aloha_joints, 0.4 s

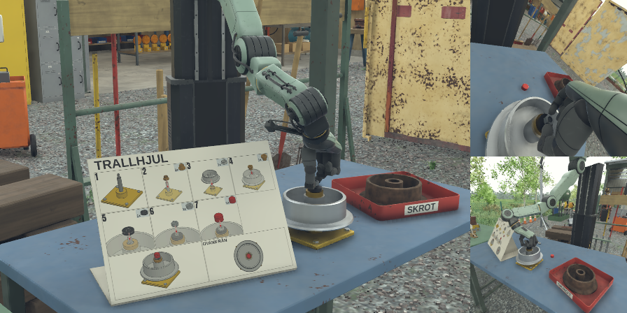R joints -3 40 43 29 -110 -131, 592 106 129, -3 2 -100, -73 68 4, 12, tips 22 34 128, 24 78 130, 8 52 89, -14 48 79. Torso joints 827. Base. Camera 2029 -529 614, -93 27 -25, 28 96 0
[-0.049, 0.691, 0.755, 0.500, -1.918, -2.287, 0.11, 0.022, 0.034, 0.128, 0.024, 0.078, 0.130, 0.008, 0.052, 0.089, -0.014, 0.048, 0.079, 0.827, 0.000, 0.000, 0.000]

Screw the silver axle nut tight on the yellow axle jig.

[-0.047, 0.688, 0.761, 0.504, -1.918, -2.284, 0.06, 0.022, 0.038, 0.128, 0.024, 0.075, 0.130, 0.008, 0.052, 0.089, -0.014, 0.048, 0.080, 0.827, 0.000, 0.000, 0.000]
